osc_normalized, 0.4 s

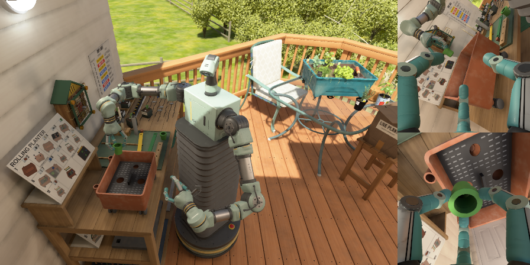R 503 -240 1122, 3 17 -99, 4 98 17, 46, tips 0 -29 146, 29 17 146, -26 15 146. L 391 155 1076, -11 -99 0, -86 10 -50, 67, tips 0 42 146, 36 -21 147, -36 -21 146. Base. Camera 779 832 1999, -50 -61 -61, -78 62 1

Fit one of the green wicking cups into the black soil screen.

[0.190, 0.267, -0.377, 0.065, -0.019, -0.140, 0.56, 0.000, 0.000, 0.000, 0.000, 0.000, 0.000, 0.000, 0.000, 0.000, 0.000, 0.004, -0.001, 0.000, 0.000, 0.000, 0.05, 0.000, 0.000, 0.000, 0.000, 0.000, 0.000, 0.000, 0.000, 0.000, 0.000, 0.000, 0.000]
